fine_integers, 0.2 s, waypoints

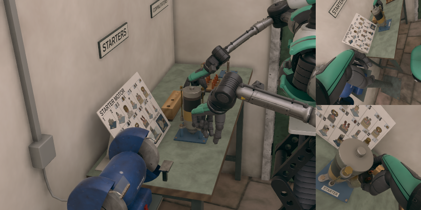R 469 -263 168, 2 -2 -100, 100 4 2, 38, tips 15 20 124, 23 73 125, 6 74 126, -10 43 56, -22 42 50. L 272 371 343, 0 -1 -100, -64 77 -1, 24, tips 15 -27 124, 23 -67 125, 6 -66 125, -10 -41 66, -21 -39 60. Base. Camera 74 1404 956, 29 -85 -44, -95 -30 -5
46920,-26333,16751,21593,22360,-27,3826,1488,2036,12422,2328,7320,12540,635,7405,12565,-998,4299,5578,-2202,4158,5049,27215,37051,34349,-10745,29499,-109,2440,1468,-2742,12399,2337,-6715,12499,619,-6650,12473,-980,-4050,6601,-2105,-3920,5984,0,0,0

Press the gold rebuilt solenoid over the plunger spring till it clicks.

46826,-26445,15629,21635,22383,-109,2307,1939,6029,10850,2069,5051,11913,561,5095,11627,-1027,4229,5585,-2153,4159,5090,27309,37036,34321,-10749,29508,-101,2456,1452,-2729,12400,2335,-6721,12497,617,-6656,12470,-983,-4049,6602,-2077,-3923,5994,-1,1,1
